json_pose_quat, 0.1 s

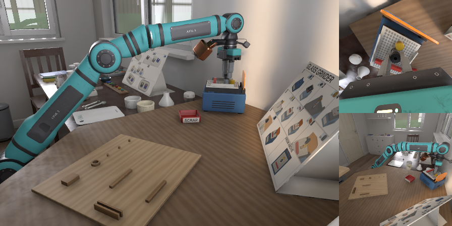R 895 455 164, 0 0 -100, 64 -77 0, 26. Base. Camera 884 -707 414, -21 91 -36, 98 22 0
{"arm": {"position": [0.895, 0.455, 0.164], "rotation": [0.000, -0.940, -0.342, -0.001], "gripper": 0.026}, "base": [0.000, 0.000, 0.000]}

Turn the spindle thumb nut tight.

{"arm": {"position": [0.894, 0.454, 0.163], "rotation": [0.000, -0.942, -0.335, -0.001], "gripper": 0.000}}
